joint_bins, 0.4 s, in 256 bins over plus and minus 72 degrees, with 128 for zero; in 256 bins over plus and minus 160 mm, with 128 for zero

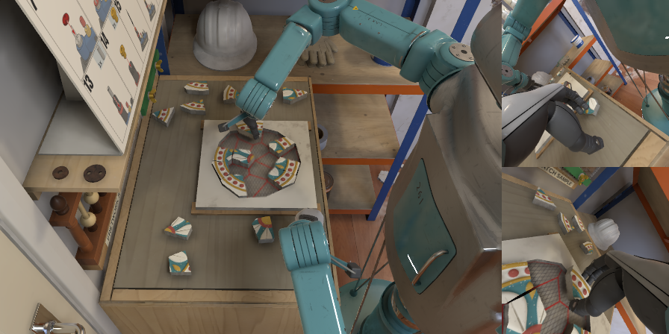R joints 102 51 -111 109 68 -107 131, 444 -361 60, -19 -5 -98, 22 -98 1, 42, tips 15 16 125, 21 73 125, 4 72 125. L joints 63 26 -61 117 81 -79 -22, 347 2 85, 0 0 -100, 21 98 0, 60, tips 15 -9 124, 21 -84 126, 4 -84 125. Torso joints 309. Base. Camera 479 389 842, -3 -62 -79, -100 3 1

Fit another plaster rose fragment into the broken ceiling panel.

124 123 125 128 121 125 136 71 128 128 128 128 128 128 128 128 128 128 128 128 128 128 128 128 158 128 128 128 128 128 128 128 128 128 128 128 128 128
